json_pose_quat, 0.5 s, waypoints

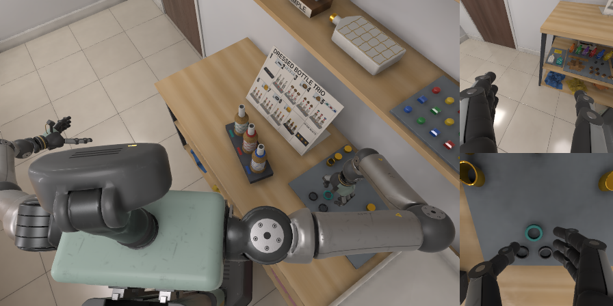R 331 -561 74, -1 -1 -100, -74 -67 1, 55, tips 0 -37 144, 23 36 146, 0 36 146, -23 36 146. L 565 575 92, 69 -45 -56, -58 -81 -6, 126, tips 0 76 145, 23 -74 146, 0 -73 147, -23 -74 147. Base. Camera -25 -183 1155, 43 5 -90, 5 -100 -3
{"right": {"position": [0.331, -0.561, 0.074], "rotation": [0.007, 0.914, -0.407, -0.001], "gripper": 0.055, "thumb": [0.000, -0.037, 0.144], "index": [0.023, 0.036, 0.146], "middle": [0.000, 0.036, 0.146], "ring": [-0.023, 0.036, 0.146]}, "left": {"position": [0.565, 0.575, 0.092], "rotation": [0.118, 0.837, -0.284, 0.452], "gripper": 0.126, "thumb": [0.000, 0.076, 0.145], "index": [0.023, -0.074, 0.146], "middle": [0.000, -0.073, 0.147], "ring": [-0.023, -0.074, 0.147]}, "base": [0.000, 0.000, 0.000]}

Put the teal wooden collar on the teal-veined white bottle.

{"right": {"position": [0.331, -0.560, 0.069], "rotation": [0.006, 0.913, -0.407, 0.002]}, "left": {"position": [0.565, 0.576, 0.092], "thumb": [0.000, 0.075, 0.145], "index": [0.023, -0.074, 0.147]}}
